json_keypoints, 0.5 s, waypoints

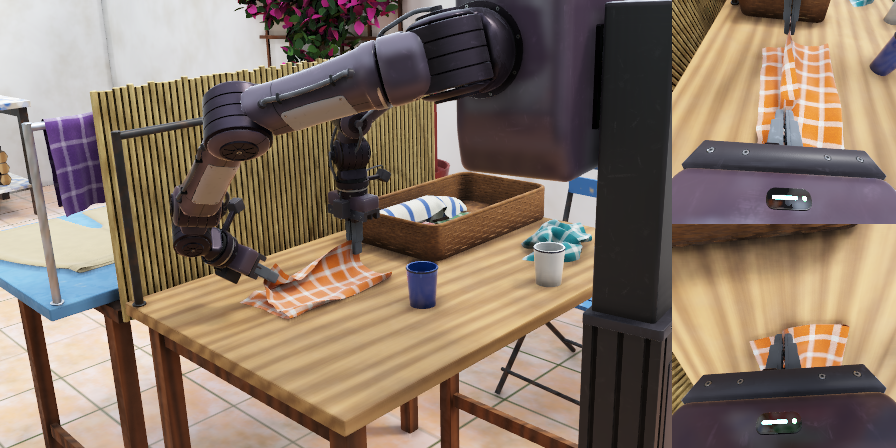R 538 -137 48, 1 0 -100, -99 13 -1, 2. L 570 90 52, -10 -78 -62, -99 14 -1, 2. Camera -448 1068 583, 62 -72 -29, -77 -64 -5
{"right": {"points": [537.3, -136.7, 168.0, 548.8, -138.3, 48.1, 527.2, -135.5, 48.0]}, "left": {"points": [582.5, 183.8, 125.9, 559.5, 91.7, 51.7, 581.1, 88.7, 51.9]}}

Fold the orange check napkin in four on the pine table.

{"right": {"points": [516.7, -130.1, 186.3, 528.7, -131.9, 66.5, 508.7, -129.8, 66.2]}, "left": {"points": [556.9, 193.0, 146.9, 537.8, 100.0, 72.9, 557.7, 97.7, 73.3]}}
